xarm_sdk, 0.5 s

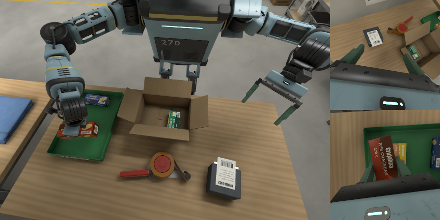R 576 -426 899, 2 -47 -88, -98 -18 7, 56. L 489 299 1073, 53 -44 -72, -63 -77 1, 110. Base. Camera 809 21 1520, -53 -8 -84, -13 99 -1
right.set_servo_cartesian([575.9, -425.8, 898.7, 175.3, -27.5, -77.6])
right.set_gripper_position(433)
left.set_servo_cartesian([488.8, 298.6, 1072.5, 179.5, -44.0, -39.1])
left.set_gripper_position(850)
base.move(0.0, 0.0, 0.0)

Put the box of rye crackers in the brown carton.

right.set_servo_cartesian([531.7, -303.3, 952.3, 175.8, -24.8, -49.0])
right.set_gripper_position(406)
left.set_servo_cartesian([488.7, 299.2, 1072.6, 179.5, -44.0, -39.1])
base.move(-0.1, 0.2, 0.0)
